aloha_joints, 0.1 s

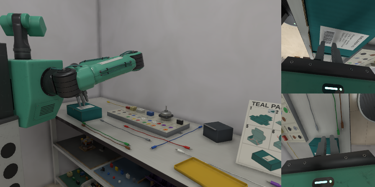R joints 105 28 -97 139 85 -94 45, 383 -97 956, 30 -13 -94, -86 39 -33, 11. L joints 84 37 -91 103 106 -69 -53, 528 52 878, -19 -42 -89, 91 -42 1, 18. Torso joints 559. Base. Camera -639 -919 1254, 90 39 -19, 40 -92 1
[1.471, 0.638, -1.583, 1.805, 1.845, -1.201, -0.918, 0.17, 1.838, 0.490, -1.687, 2.429, 1.486, -1.634, 0.781, 0.10, 0.559, 0.000, 0.000, 0.000]

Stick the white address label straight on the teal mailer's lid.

[1.455, 0.638, -1.588, 1.802, 1.834, -1.193, -0.925, 0.17, 1.839, 0.489, -1.688, 2.428, 1.487, -1.636, 0.783, 0.10, 0.559, 0.000, 0.000, 0.000]
